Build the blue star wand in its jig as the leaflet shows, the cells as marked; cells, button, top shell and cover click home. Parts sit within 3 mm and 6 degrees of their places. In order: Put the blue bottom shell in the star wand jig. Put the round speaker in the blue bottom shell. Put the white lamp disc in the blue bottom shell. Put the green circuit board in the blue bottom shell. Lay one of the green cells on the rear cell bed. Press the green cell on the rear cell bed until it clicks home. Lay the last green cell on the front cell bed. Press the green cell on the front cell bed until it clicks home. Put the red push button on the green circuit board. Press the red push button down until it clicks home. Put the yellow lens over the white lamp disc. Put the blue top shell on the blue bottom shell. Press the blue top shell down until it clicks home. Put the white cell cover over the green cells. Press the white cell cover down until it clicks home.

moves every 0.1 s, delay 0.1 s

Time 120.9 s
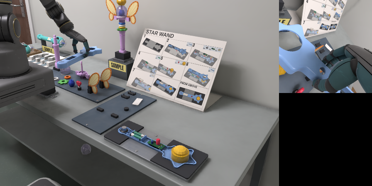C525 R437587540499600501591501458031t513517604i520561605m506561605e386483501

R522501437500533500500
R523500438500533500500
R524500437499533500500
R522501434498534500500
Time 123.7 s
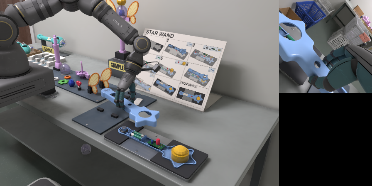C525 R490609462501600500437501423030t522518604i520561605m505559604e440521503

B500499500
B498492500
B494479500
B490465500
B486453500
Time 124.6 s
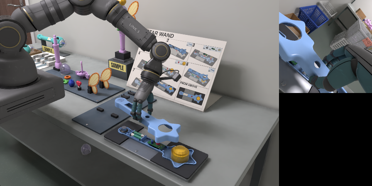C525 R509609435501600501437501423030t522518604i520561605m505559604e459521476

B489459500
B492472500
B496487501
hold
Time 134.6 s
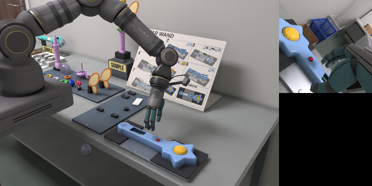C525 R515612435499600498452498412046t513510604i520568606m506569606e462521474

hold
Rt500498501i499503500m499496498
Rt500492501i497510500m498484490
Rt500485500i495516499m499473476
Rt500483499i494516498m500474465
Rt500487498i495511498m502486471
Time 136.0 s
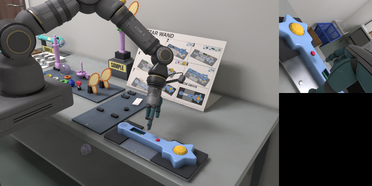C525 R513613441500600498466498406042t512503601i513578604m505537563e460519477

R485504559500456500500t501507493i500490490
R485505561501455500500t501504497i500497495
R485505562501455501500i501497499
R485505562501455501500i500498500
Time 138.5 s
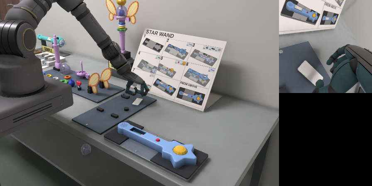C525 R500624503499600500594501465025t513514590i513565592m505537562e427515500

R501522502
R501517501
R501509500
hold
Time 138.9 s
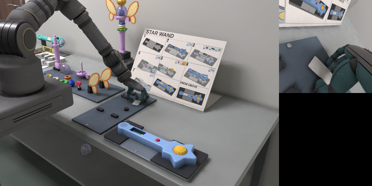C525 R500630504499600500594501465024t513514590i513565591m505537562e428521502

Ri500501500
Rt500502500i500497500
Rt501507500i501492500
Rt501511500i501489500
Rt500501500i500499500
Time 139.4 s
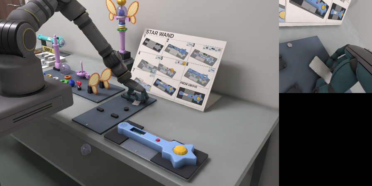C525 R500630504499600500594501465018t513518590i514560591m505537562e428521502

Rt500502499i500499499m500500497
Ri500498499
Rt501504499i501496499m500500497
Rt501504499i501496499m500500497
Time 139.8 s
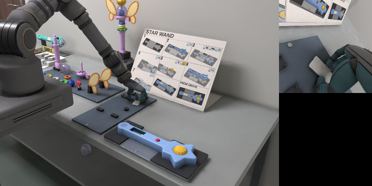C525 R500630504499600500594501465014t514520590i514557591m505537560e428521502

Rt501504499i501496499
Rm500500497
hold
R500501500m500500498
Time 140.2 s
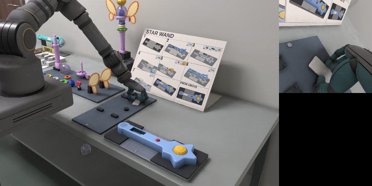C525 R500630504499600500594501465013t514521590i515557591m505537556e428521502

R500500499m500501498
R500492498500499500500e501492496
R501485494499497500500
R502481480500489500500
R502484463500481500500
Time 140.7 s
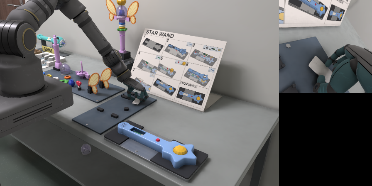C525 R500628503499600500594501467013t514522590i515557591m505538554e428519501

R501488449500474500500
R501491443500471500500
R502492442500469500500
R502492442500469500500e517534508
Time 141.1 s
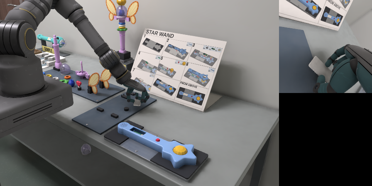C525 R500623487499600500600501495013t514522590i515557591m505538554e423520503

R502492442500469500500e533532501
R502492442500469500500e547530492
R502492442500469500500e557528481
R502492442500469500500e561527472
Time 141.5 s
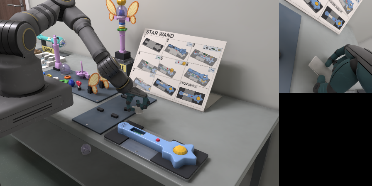C525 R501620463500600498593501538013t514522590i515557591m505538554e438534502

R501493443501469500500e560527465
R501493446501471501500e555524459
R500495455501476501500e542522463
R500495467500482500500e528515471
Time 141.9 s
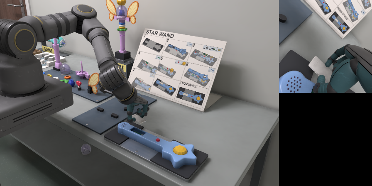C525 R501618445500600499575501566013t514522590i515557591m505538554e454541492

R500497482500490500500
hold
hold
hold
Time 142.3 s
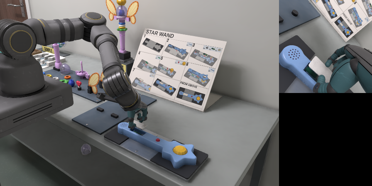C525 R501616436500600499563501578013t514522590i515557591m505538554e461545484

hold
hold
R500500501
hold
R500500501
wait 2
R501508500
R501516499499501501500
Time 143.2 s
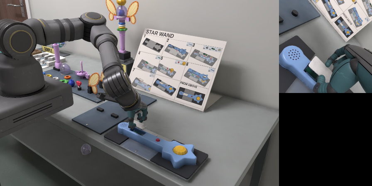C525 R501617436500600499563501578013t514522590i515557591m505538554e461545484

R501518499
R501514500
Rt499502500m500500501
R500503500
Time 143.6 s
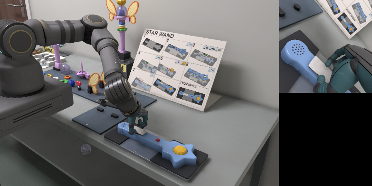C525 R501622436499600498564502577013t514522590i515557591m505538554e462547483

hold
hold
Rt500501500i500498500
Rt501500500i500499500
Rt500499500i500501500
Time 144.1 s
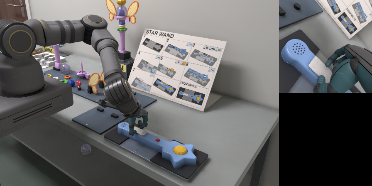C525 R501622436499600498564502577014t514521591i515557591m505538555e462547483

Rt500498500i500502500
Rt500497500i500503500
Rt499496500i499504500
Rt499494500i499507501m500499503
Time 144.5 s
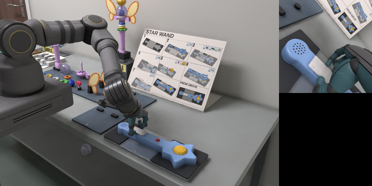C525 R501623436499600498564502577017t514519591i515559590m505538555e462547483

Ri499506501m500499504
Rm500500505
Ri499501500m500500504
R500496500m500500503
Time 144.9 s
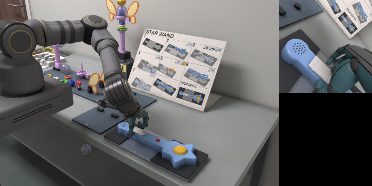C525 R501623436499600498564502577025t513514591i513565592m505537560e462548483

R500489500
R500483500
R501482500e498494503
R500487501e498498502
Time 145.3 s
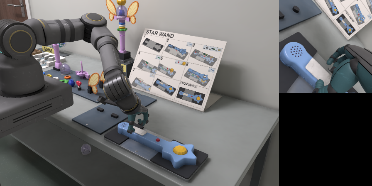C525 R501618436499600498564502577025t513514590i513565591m505537562e462545484

R500493501
hold
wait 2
Rt500500501i500501502m500500501
Rt501497506i500506508m499501510
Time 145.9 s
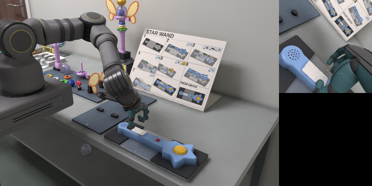C525 R501616436499600498564502577025t513514591i513565592m505537562e461545485

Rt501489512i502515512m499512529
Rt501481512i505520510m499537540
Rt501480506i506515504m501548530
Rt499487501m501540513
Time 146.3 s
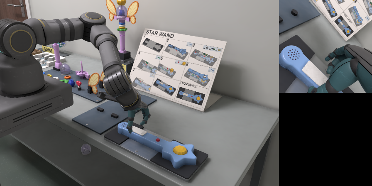C525 R501616436499600498564502577070t514496604i517588605m504568604e461545485

Ri503502499m501522501
hold
Rt499499500
hold
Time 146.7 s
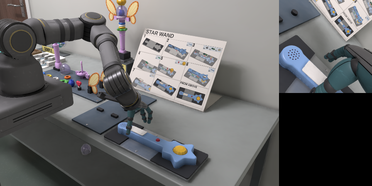C525 R501616436499600498564502577081t513489603i520586605m505589605e461545485

R497500496t500505501i500497500m500494500
R490502488501500500500t500506501i500497500m500491500
R485503482t500506501m500494500
R483504480i500501499m500494501
R487504485501500500500i500503498m500497500e510498487
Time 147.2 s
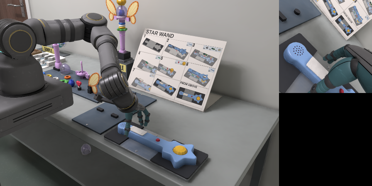C525 R497617432499600499564501577074t513495604i519580607m505582605e464546481

R492505492t500502499e507494489
R497506497t500502499i501508498m500499500e505493492
R499508499t500501500i501506498m500498500
R500511500t500506501i500501500m500494501
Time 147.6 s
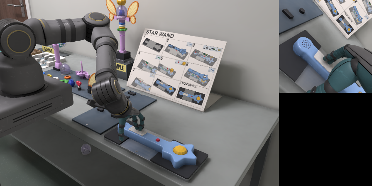C525 R495618429500600500564500577071t513498604i519582607m505581605e465544478

R500514501t500511501i500495501m500491501
R500515500t500513501i500494501m500490501
Rt500510500i500494501
R499513500497500503500t500507500i500493501
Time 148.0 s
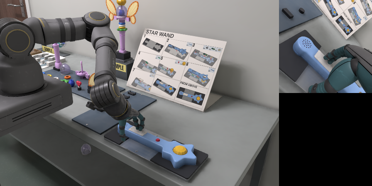C525 R495619429503600503564496577060t513509606i520583606m505580603e466544477

R502500500500500500500t499489499i500495499m500499502
R502500500499500501500i500495499m500499503
Ri500495499
Ri500500499
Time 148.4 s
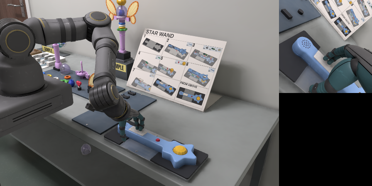C525 R495619429504600504563494577064t512502605i520578605m506579605e467543476

Ri500501500
hold
R500500501
hold
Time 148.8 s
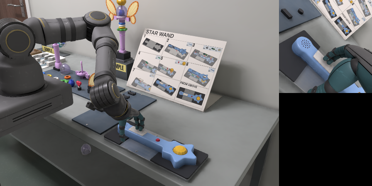C525 R495619429503600503564495577067t512500605i520579605m506579606e466543477

R500498501m499499501
R500488501m499499500
R500476501t501497500i500503501m500502500e497482503
R500463500t501491499i500509500m500509499e496467501
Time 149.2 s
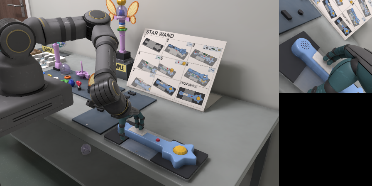C525 R495616429503600503563496577067t512500605i520579605m505579606e466543477

R500456500t500490499i500509499m501511499e494462500
R501450500e490458500
R501449500e487458501
R500454500t500499500m500501500
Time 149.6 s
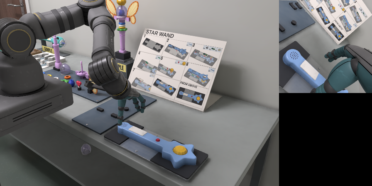C525 R495598429503600502564497577081t512490603i520588605m506590605e462526478

R500463500e489473499
R500478501e492482499
Re497492498
hold
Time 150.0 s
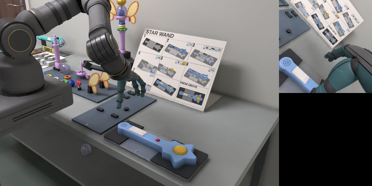C525 R495588429503600502564496577081t512489603i520588605m506590605e459518478

hold
hold
hold
hold
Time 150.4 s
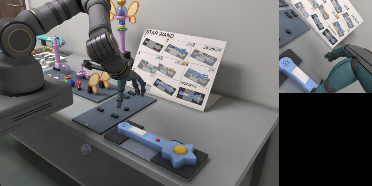C525 R495588429503600502564496577081t512489603i520588605m506590605e459519478

R500500500
hold
hold
hold
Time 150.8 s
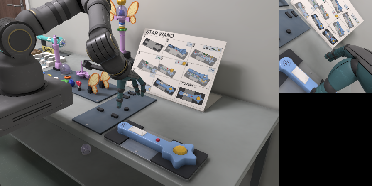C525 R495588429503600502564497577081t512489603i520588605m506590605e459519478

done
